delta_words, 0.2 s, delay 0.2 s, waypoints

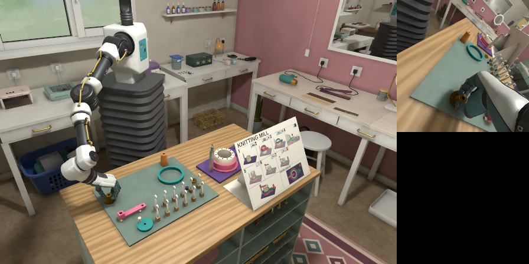R -364 835 879, 1 100 0, 83 0 56, 16, tips 15 31 124, 22 60 125, 3 62 125, -12 55 121, -27 57 109. Base. Camera 1672, 1 51 86, 100 -2 0

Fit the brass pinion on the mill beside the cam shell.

R near 2 tipaway 0 close 14t501511497i499493498m500496498r500500500l500500500 B500501500
